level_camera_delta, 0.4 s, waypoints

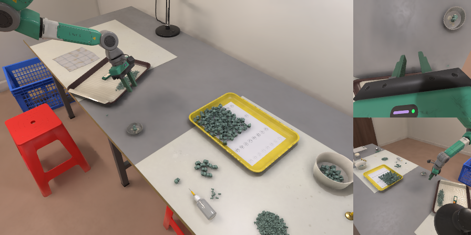R -209 681 912, 33 94 -13, -39 1 -92, 33. Camera 777, -1 69 72, 100 1 0

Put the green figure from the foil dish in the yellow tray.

R507503399500561501497
